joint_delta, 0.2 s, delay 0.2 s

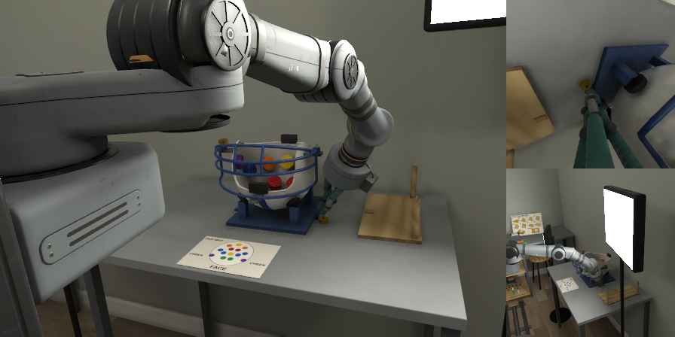R joints 66 -51 93 36 34 50 74, 716 -144 42, 40 41 -82, -71 70 0, 2. Torso joints 837. Base. Camera -197 -344 437, 88 38 -29, 38 -92 -7

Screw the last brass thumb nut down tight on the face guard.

R473529524482507494495499
